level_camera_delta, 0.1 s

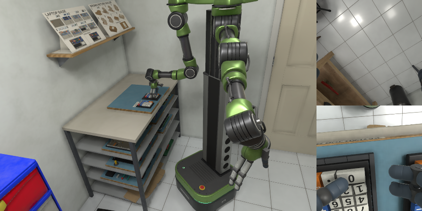R -111 852 1665, -4 99 -11, -34 -12 -93, 47, tips 0 -33 130, 12 30 130, -12 31 131. L 254 571 495, 0 100 1, 87 0 49, 126, tips 0 75 145, 12 -74 147, -12 -74 147. Base. Camera 906, -5 49 87, 100 10 0

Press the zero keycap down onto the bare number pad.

R498508495497500501498t500501500i500500500m500500500 L500500500500500500500 B500500500
